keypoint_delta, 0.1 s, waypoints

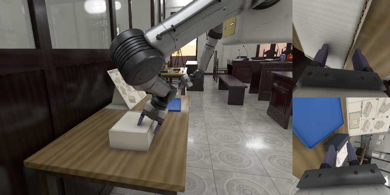R 242 277 1383, -85 50 18, -49 -87 10, 30. L 0 318 721, -42 90 10, 88 43 -20, 66. Base. Camera 1172, -1 26 97, 100 3 0

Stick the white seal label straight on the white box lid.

R524503526500501499500501500 L500502500499498501506504499 B500500500
